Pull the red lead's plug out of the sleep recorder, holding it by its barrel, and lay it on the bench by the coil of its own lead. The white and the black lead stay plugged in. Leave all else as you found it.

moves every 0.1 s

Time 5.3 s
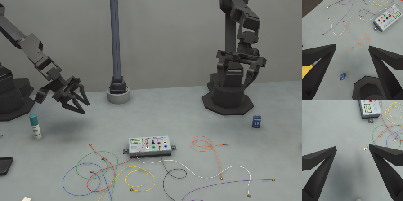C530 R440635475559580491491496401066 L562609460472585456416501554066

R503492498499500498460 L500495498498500500500
R510492495499501498460
R521492490499502498460
R537492484499503497461
R551491479499504496500
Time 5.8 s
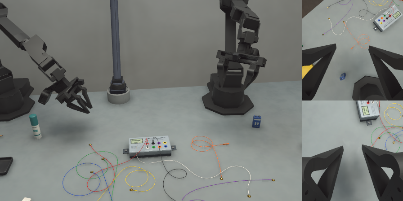C530 R445635472559580490488497401033 L562609460472585456416501554066

R560492476499505495500
R565493474499506495500
R569496473499507496500
R571499472499507496500
R569502473499506496500
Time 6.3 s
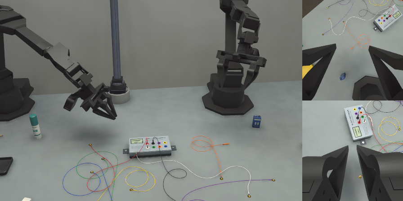C530 R469638461560579486478499402016 L562609460472585456416501554066

R565505474498505495500
R555507478498505495500
R544506482498504495500
R532502488
hold
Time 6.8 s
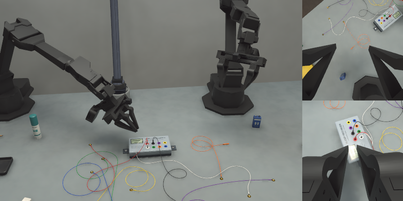C530 R485645454560578482473499404016 L562609460472585456416501554066

R513489496498501496500
R509486498
hold
hold
R508486499499500497500
R511489494501502496500
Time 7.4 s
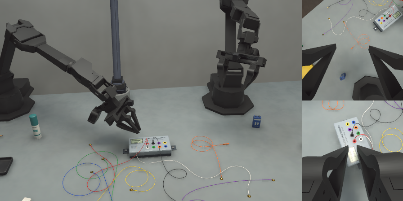C530 R487645453561577482472499404016 L562609460472585456416501554066

R516493490503504495500
R521499487504505494500
R523503486504506494500
R520503487
R516500490501503496500
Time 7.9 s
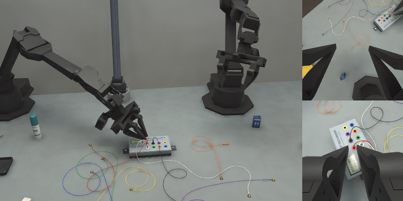C530 R492651450562577483467506406016 L562609460472585456416501554066

R511494492
hold
hold
R505485495
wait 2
R505486495
R504487495499500497500
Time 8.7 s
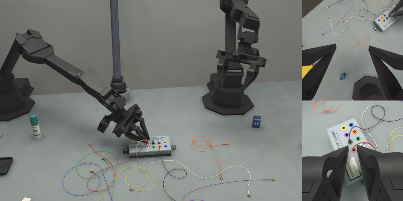C530 R494653450562577483467506406016 L562609460472585456416501554066

hold
hold
hold
R504485494498500497484
hold
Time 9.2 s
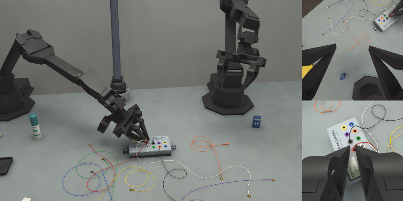C530 R494653450562577484467507406008 L562609460472585456416501554066

hold
hold
hold
hold
hold
hold
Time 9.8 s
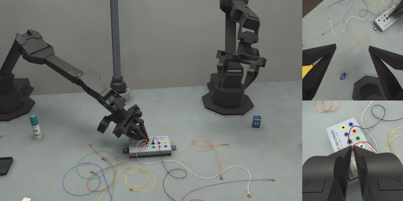C530 R494653450562577483467506406004 L562609460472585456416501554066

hold
hold
R505483496
R506473496498501495500
R506462496497501493500
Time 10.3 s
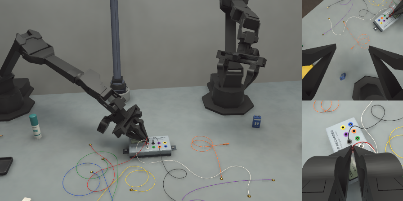C530 R493653450562577483467506406003 L562609460472585456416501554066

R507456496
R507450495496500492500
R508444495495500491500
R509438494495500490500
R509434494494500489500
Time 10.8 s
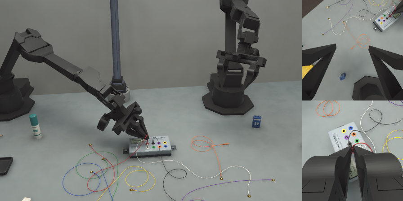C530 R494648449564575482467506406002 L562609460472585456416501554066

R509440495
R507453496
R506460497496500493500
R505463497
hold
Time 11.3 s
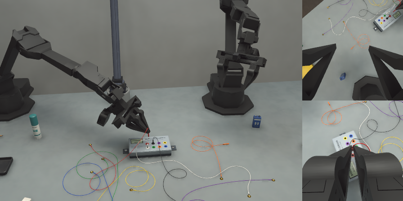C530 R495643449566573481467505406002 L562609460472585456416501554066

hold
hold
hold
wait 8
R494472496498501497508
R483474493500501500500
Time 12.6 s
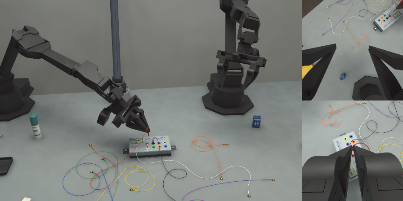C530 R494642449566573481467505406003 L562609460472585456416501554066

R469475489501502503500
R459475483501503504508
R451476479500504505500
R446479477500505506500
R443485477501505507500
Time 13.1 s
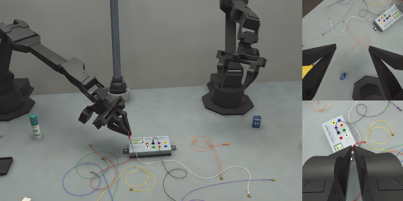C530 R477642444557581482462506408003 L562609460472585456416501554066

R441490476501505507500
R442497477501506507500
R445505478502506507500
R456519482502506508500
R470530485502505508500
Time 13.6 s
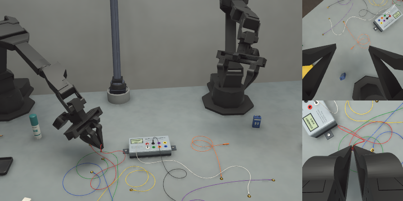C530 R456650437544588483455505411003 L562609460472585456416501554066

R491528488
R509527491
R517516491499500499500
R521504491
R515501494499500498508
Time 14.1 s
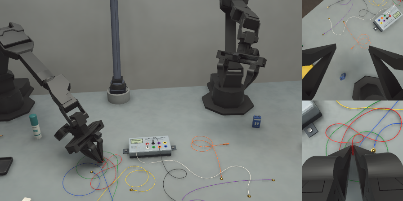C530 R457661434540590484453505412004 L562609460472585456416501554066

R511497496
hold
hold
hold
hold
R507482498498499497518
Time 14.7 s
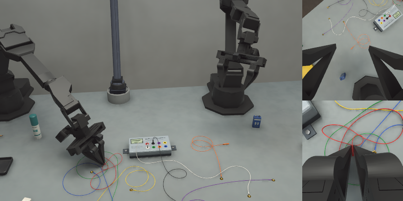C530 R458661433540590484453505412008 L562609460472585456416501554066

R508472498497499496500
R508466499
R506460498
R502454498
R497450498
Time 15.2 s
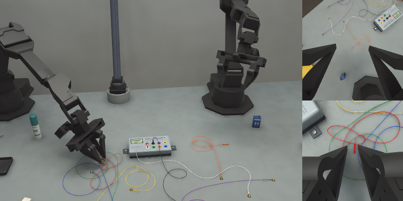C530 R457657434540590484454505412022 L562609460473585456416501554066

R493444500495501491500
R490440502494501487500
R487438501492501484500
R486439501491502483500
R487446501492502485500
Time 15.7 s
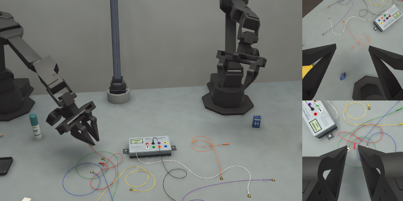C530 R453641436551583479454506411022 L562609460473585456416501554066

R489454501493502488500
R493465500495501491500
hold
hold
hold
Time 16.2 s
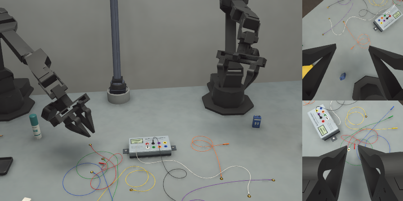C530 R451636437557579476454506411022 L562609460473585456416501554066

hold
hold
hold
hold
hold
